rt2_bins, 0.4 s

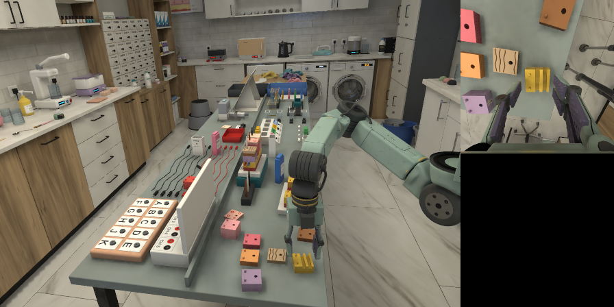R 495 269 60, 0 0 -100, -77 -63 0, 57. Base. Camera 171 870 631, 63 -67 -39, -74 -66 -6

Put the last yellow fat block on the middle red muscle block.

0 128 127 110 128 128 128 133 128 128 128
